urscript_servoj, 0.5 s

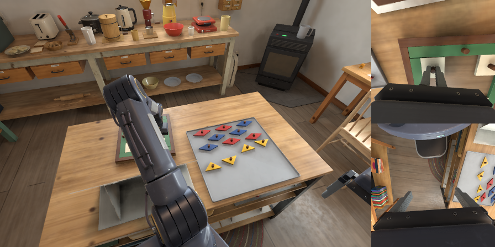R joints -45 24 -4 87 -13 83 45, 377 3 398, 0 0 -100, 0 100 0, 110. L joints 93 40 24 85 -31 41 8, 164 664 48, 0 0 -100, -90 44 0, 12. Torso joints 587. Base. Head 62 46. Camera 10 72 802, 33 61 -72, 88 -47 0
servoj([-0.7934, 0.4166, -0.0737, 1.5218, -0.2319, 1.4438, 0.7795]) # right
rq_move(0) # right
servoj([1.6234, 0.6965, 0.4204, 1.4875, -0.5329, 0.7189, 0.1366]) # left
rq_move(227) # left
set_torso([0.587])
set_base([0.000, 0.000, 0.0000])
set_head([1.0774, 0.8020])

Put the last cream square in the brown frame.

servoj([1.6158, 0.7019, 0.4143, 1.4857, -0.5360, 0.7159, 0.1419]) # left
rq_move(193) # left
set_base([0.000, 0.000, -0.0001])
